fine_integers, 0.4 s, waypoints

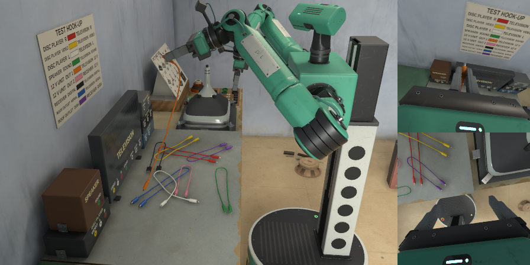R 375 -199 271, 15 0 -99, 0 -100 0, 110. L 559 397 550, 91 0 -40, 0 -100 0, 11. Base. Camera 357 1402 809, 11 -89 -44, -99 -11 -2
37508,-19857,27132,31297,-13,2291,11000,55905,39655,55037,-26297,19,-17139,1058,0,0,0

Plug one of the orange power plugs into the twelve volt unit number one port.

37499,-19856,27134,31299,-13,2292,11000,55881,39657,55043,-26305,10,-17140,0,0,12,2
